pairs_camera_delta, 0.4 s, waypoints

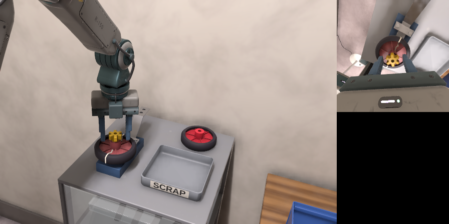R -136 60 852, -7 86 50, 98 -4 19, 52. Camera 1475, 7 -86 -51

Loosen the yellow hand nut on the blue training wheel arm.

position x=+0 y=-1 z=+0 grip=-40
